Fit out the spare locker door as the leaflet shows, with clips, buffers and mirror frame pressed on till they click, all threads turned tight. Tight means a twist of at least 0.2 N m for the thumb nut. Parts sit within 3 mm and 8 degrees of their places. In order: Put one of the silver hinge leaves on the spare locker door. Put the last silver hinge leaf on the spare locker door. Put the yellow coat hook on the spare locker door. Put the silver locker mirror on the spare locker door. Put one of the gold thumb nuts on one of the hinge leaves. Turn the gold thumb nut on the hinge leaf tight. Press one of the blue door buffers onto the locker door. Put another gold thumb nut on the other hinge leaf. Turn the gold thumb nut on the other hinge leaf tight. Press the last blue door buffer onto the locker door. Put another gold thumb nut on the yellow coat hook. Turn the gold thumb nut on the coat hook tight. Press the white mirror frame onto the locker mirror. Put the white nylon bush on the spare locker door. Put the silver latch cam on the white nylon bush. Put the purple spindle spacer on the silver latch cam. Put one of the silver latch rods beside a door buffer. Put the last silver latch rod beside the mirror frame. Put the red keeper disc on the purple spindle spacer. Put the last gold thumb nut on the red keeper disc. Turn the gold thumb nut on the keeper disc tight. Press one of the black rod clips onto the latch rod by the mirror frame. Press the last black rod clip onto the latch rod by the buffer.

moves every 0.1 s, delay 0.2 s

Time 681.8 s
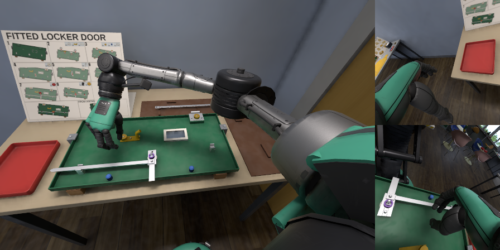C545 R449592333499600500472500404019t515530624i524564625m506564625r490540566l479539560e530543330 L369557261500600500576500435096t515512623i521394624m504394625r487393622l472396602e396520160 E470540

R515499521500518500500
R514499521500518500500
R514500521500518500500
R514500520500518500500e523497501
R514499520500518500500e522495501
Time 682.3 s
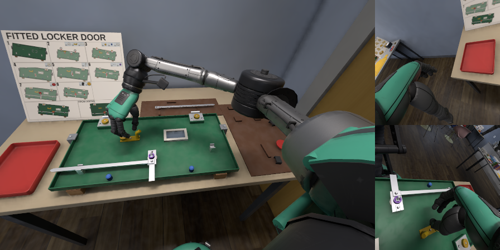C545 R456591344499600500441500420020t515530624i524564625m506564625r490540566l479539560e544544332 L369557261500600500576500435096t515512623i521394624m504394625r487393622l472396602e396520160 E470540

R514499521500518501500
R514500521500518501500
R514499521500518500500
R514499521500519500500
R514499520500519500500
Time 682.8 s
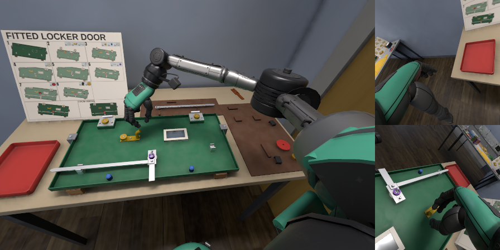C545 R464591355499600500417499444020t515530624i524564625m506564625r490540566l479539560e556543332 L369556261500600500576500435096t515512623i521394624m504394625r487393622l472396602e396520160 E470540

R514500520501518500500
R514500521501518500500
R515500521500518500500
R515499521500518500500e514494497
R514499520500518500500e513493497
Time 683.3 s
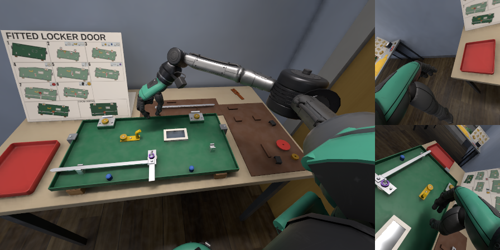C545 R472591367499600501403499476020t515530624i524564625m506564625r490540566l479539560e565542330 L369556261500600500576500435096t515512623i521394624m504394625r487393622l472396602e396520160 E470540

R514499520500518500500
R514500520500518500500
R514499521501519500500
R514499521501519500500
R514499521500518500500
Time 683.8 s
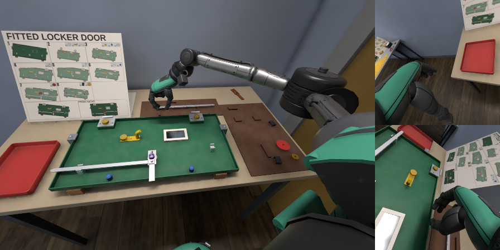C545 R479591378499600500401499510020t515530624i524564625m506564625r490540566l479539560e571540329 L369557261500600500576500435096t515512623i521394624m504394625r487393622l472396602e396520160 E470540

R514500521500518500500
R514500521500518500500
R514499521500518500500
R514499521501519500500
R514499521501519499500e500494501
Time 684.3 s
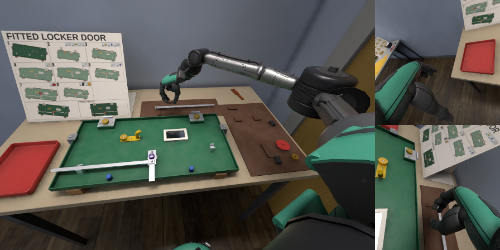C545 R487591390499600500410499544020t515530624i524564625m506564625r490540566l479539560e575539328 L369557261500600500576500435096t515512623i521394624m504394625r487393622l472396602e396520160 E470540

R514499521500518499500e499494501
R514499520500518500500e499496501
R514500520500518500500
R514501521500519500500
R513505520500519500500
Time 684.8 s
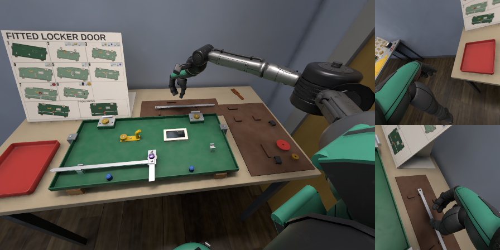C545 R495591401499600500430499572020t515530624i524564625m506564625r490540566l479539560e575536328 L369557261500600500576500435096t515512623i521394624m504394625r487393622l472396602e396520160 E470540

R512510518501518499500
R510515515501518499500
R507519511500518500500
R504522506500518500500
R503524503501517499500
